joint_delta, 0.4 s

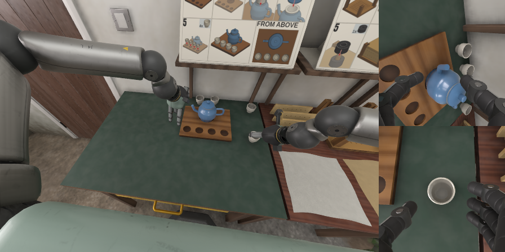R joints 109 64 -121 132 -54 -33 -127, 523 -268 873, 57 5 -82, 9 -100 0, 67, tips 0 -43 145, 23 42 147, 0 42 146, -23 41 147. L joints 110 34 -112 114 -58 -24 -34, 617 100 941, 59 -13 -79, 74 -30 60, 49, tips 0 34 145, 23 -102 130, 0 -33 147, -23 -102 129. Torso joints 662. Base. Camera 130 9 1383, 62 8 -78, 13 -99 0

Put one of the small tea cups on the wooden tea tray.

R499499499499501499499501t500500500i500499500m500500500r500500500 L481572508501556527537501t500500500i500501500m500500500r500500501 T501 B500500500
